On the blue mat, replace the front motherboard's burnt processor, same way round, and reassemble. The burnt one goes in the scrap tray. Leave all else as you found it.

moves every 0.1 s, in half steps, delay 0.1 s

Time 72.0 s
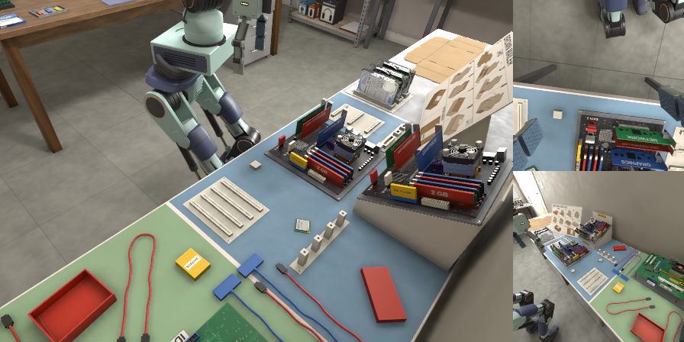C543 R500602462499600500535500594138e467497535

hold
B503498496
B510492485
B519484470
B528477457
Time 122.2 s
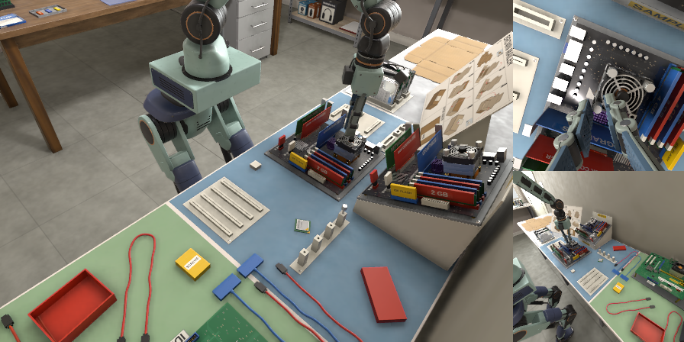C543 R570636441500600500479500402018e515509481

R500500500500484500500
R501500498500432500500e491496478
R501500498499396502500
R501500498498386499500
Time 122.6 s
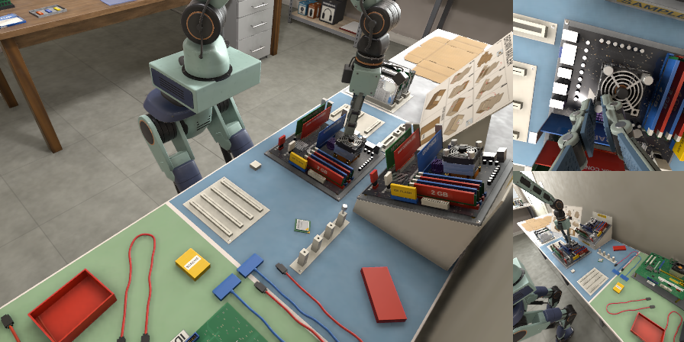C543 R570636442500600500485500401011e514509480

R501500498498384499500
R501500498498384499500
R501500498498380499500
R500500497498382499500
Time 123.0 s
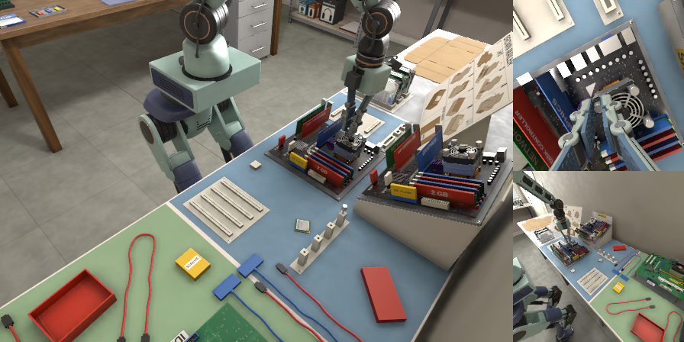C543 R570636442500600500566500425010e512508475

R500500497498382499500
R501500498498382499500
R501500498498384499500
R501500498498382499500
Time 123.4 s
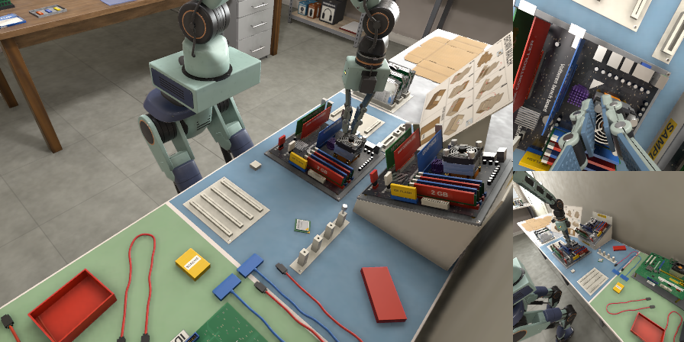C543 R570636442500600500600500505010e509508470

R502500497498380499500
R502500497498382499500
R502500497498382499500
R502500497498382499500e485504471
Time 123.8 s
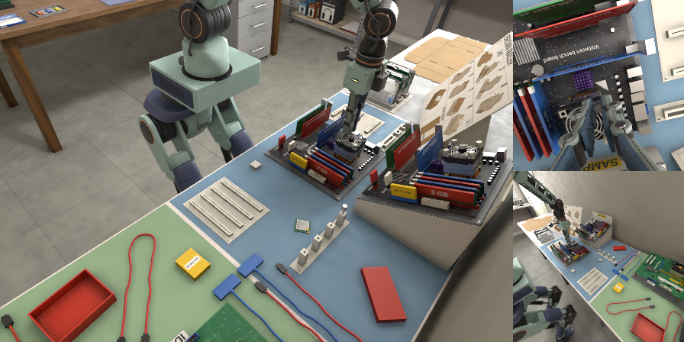C543 R570636442500600500559500581010e507508465

R501500498498384499500
R501500498498384499500
R501500498498380499500
R501500498498380499500
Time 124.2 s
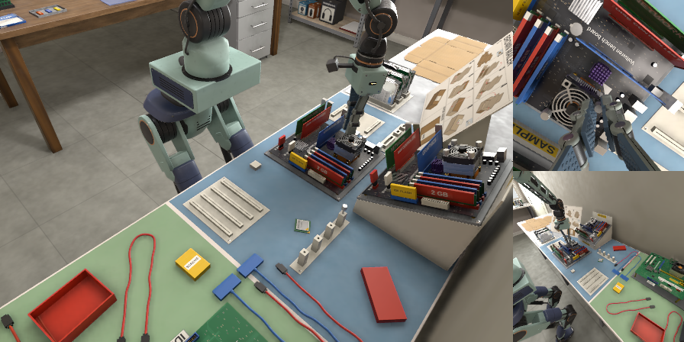C543 R570636442500600500475500597010e504509459

R501500498498382499500
R501500498498382499500
R501500498497382500500
R501500498497384500500
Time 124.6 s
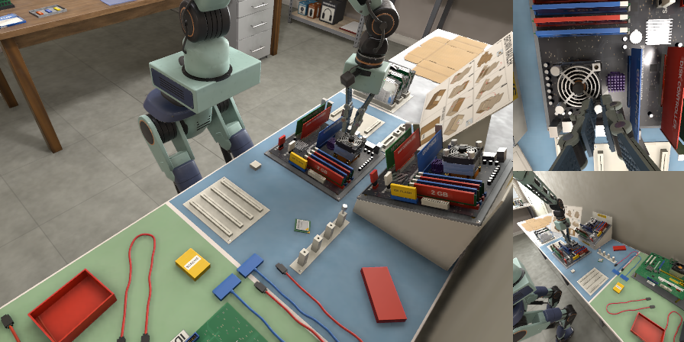C543 R570636442500600500408500540010e501511453

R501500498500384500500e483516459
R501500498500382500500
R501500498500386500500
R501500498500394500500
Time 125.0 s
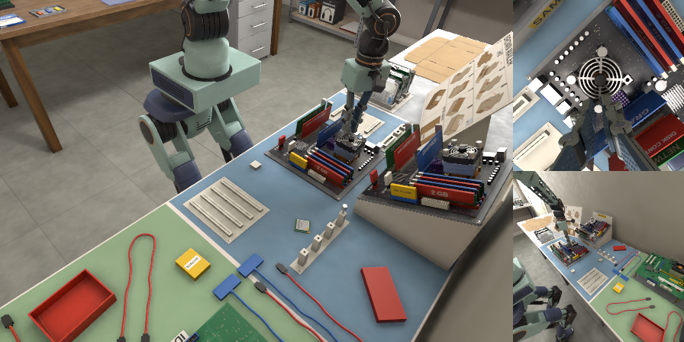C543 R570635442500600500411500455010e498514445

R501500498500412500500
R501500498500448500500
R501500498500482500500
hold
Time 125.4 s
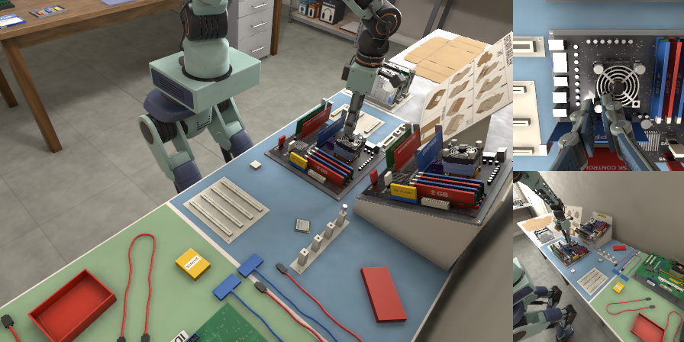C543 R570635442500600500455501411010e496517439

hold
R501500498500516500510
R501500498500538500508
R501500498500572500500
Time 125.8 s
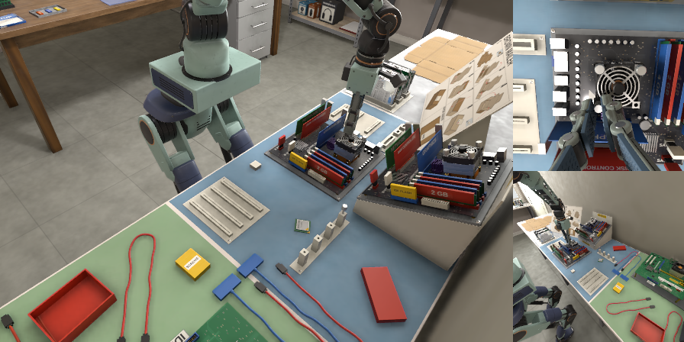C543 R570635442500600501453501412011e496517439

R497502500500602500500
R499500502500614500500
R499500502500616500500
R500500500500618500500
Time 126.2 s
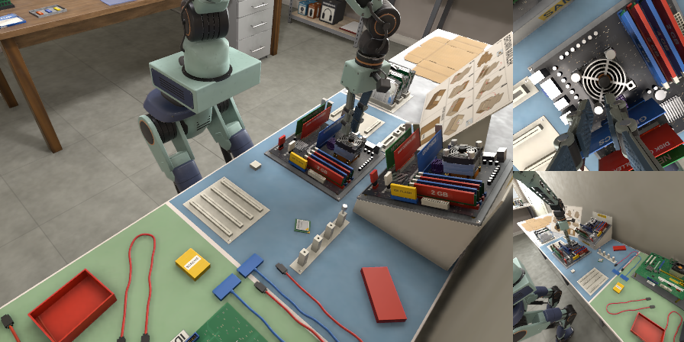C543 R570636442500600500407500462018e499513446

R500500500500620500500
R500498500500616500500
R500498500501618498500
R500500500501618498500
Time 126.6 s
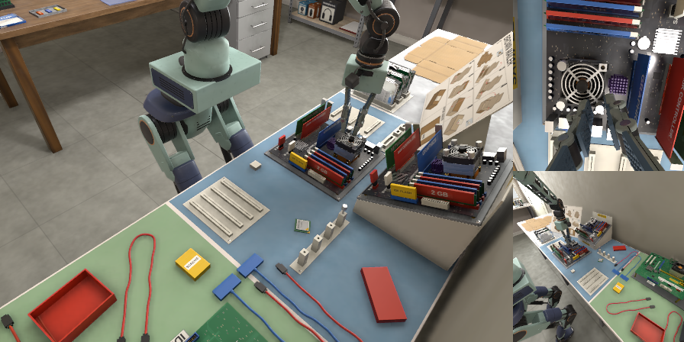C543 R570636442500600500408500538018e502510454

R500500500500618500500
R500500500500618500500
R500500500500616500500
R499500502503616500500
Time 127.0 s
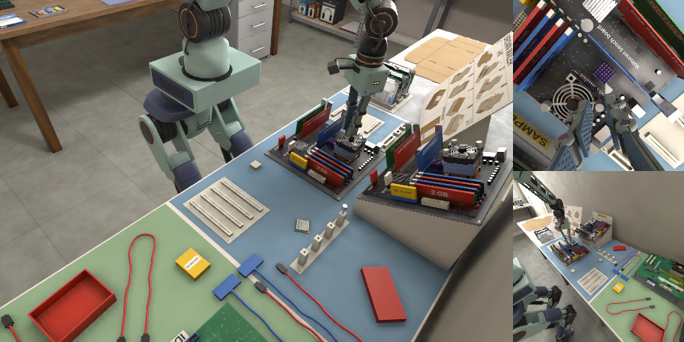C543 R570635442500600500483500599018e504509460

R500500500501616498500
R500500500500616500500
R502500501500618500500
R500500500500618500500
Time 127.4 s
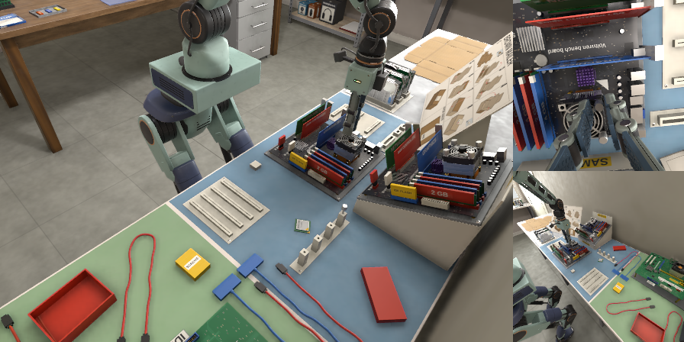C543 R570635442500600500566500575018e507508466

R498500499501616498500
R500500500503618500500
R500500500502616501500
R500502500500618500500
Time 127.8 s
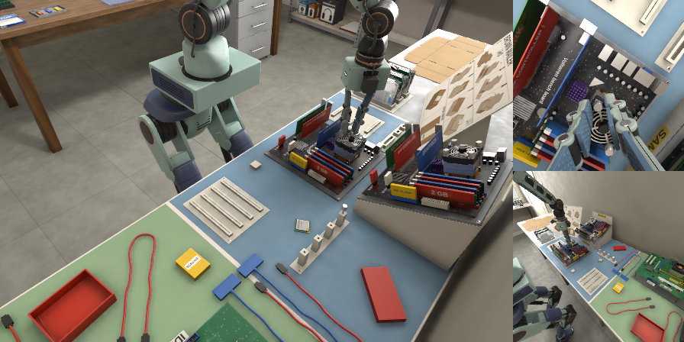C543 R570635442500600500600500496018e509508471

R499500502500618500500
R499500502500618500500
R500500500500618500500
R500502500500618500500
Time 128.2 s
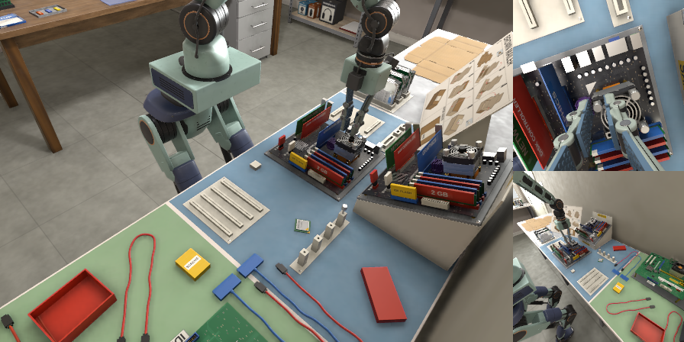C543 R570635442500600500569500427018e512508476

R500500500503616500500
R500500500503606500500
R500500500500584500482
R500500500499536502500
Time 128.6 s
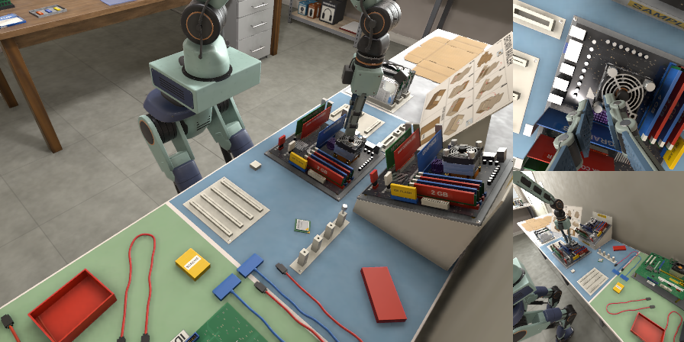C543 R570635441500600501478501402018e514509481

R500500500499482502500
R501500498500434500500
R501500498498398499500
R501500498498384499500
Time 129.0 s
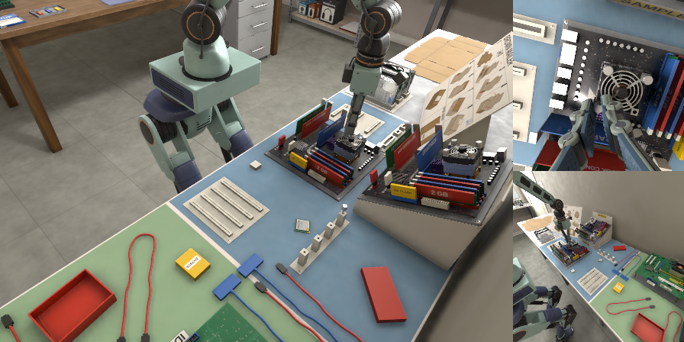C543 R570635442500600500484500401010e515509481

R501500498498382499500e483496469
R501500498498382499500
R501500498498382499500
R501500498498382499500
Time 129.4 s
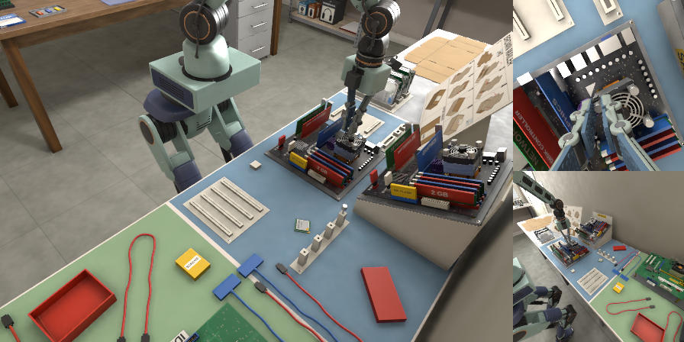C543 R570636442500600500566500425010e511508475

R501500498498380499500
R501500498498382499500
R501500498498382499500
R501500498498384499500
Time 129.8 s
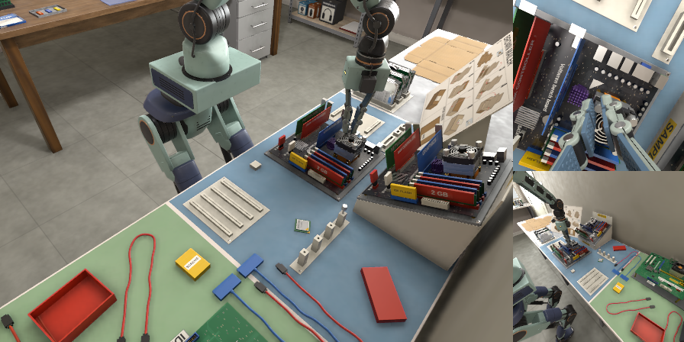C543 R570636442500600500600500505010e509508470

R501500498498382499500
R501500498498382499500
R501500498500384500500
R501500498500382500500
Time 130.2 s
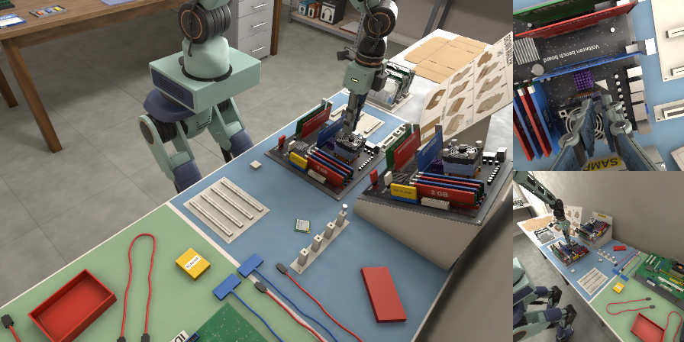C543 R570636442500600500559500581010e507508465

R501500498498382499500
R501500498498382499500
R501500498497382500500e487506467
R501500498497384500500
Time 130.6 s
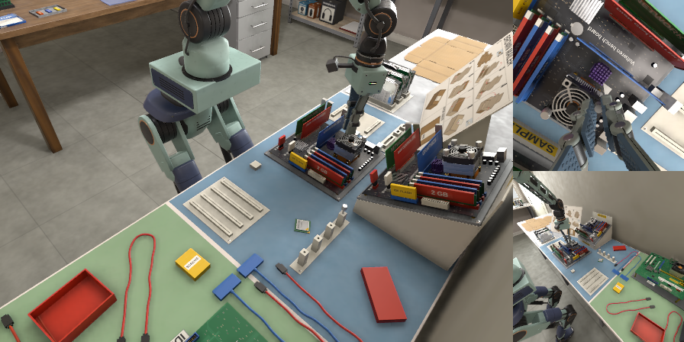C543 R570635442500600500474500597010e504509460

R501500498500384500500
R501500498500382500500
R501500498500380500500
R501500498500382500500
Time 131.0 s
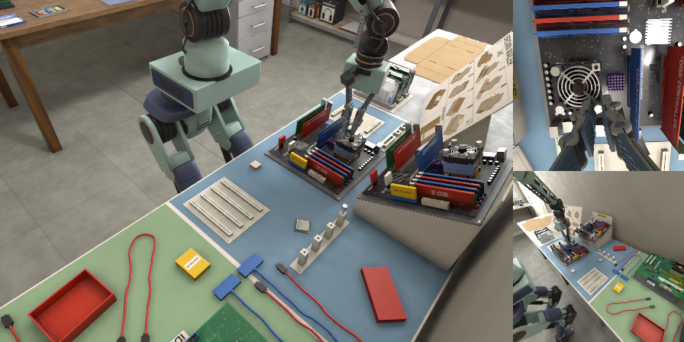C543 R570635442500600500409500541010e501511453

R501500498500382500500
R500500500499382502500
R500500500497384500500
R500500500500394500500
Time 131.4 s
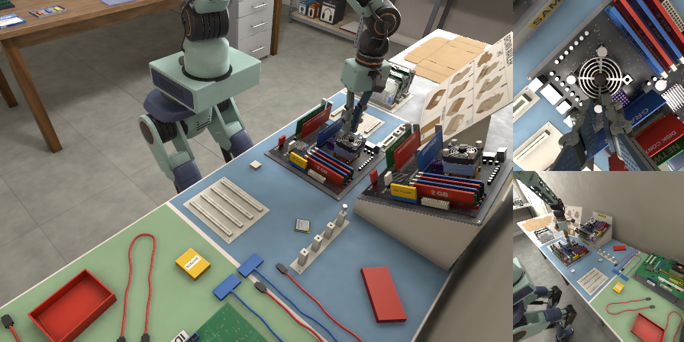C543 R570635442500600500411500455010e499514445

R501500498500412500500
R501500498500448500500
R501500498500482500500
R501500498500498500500
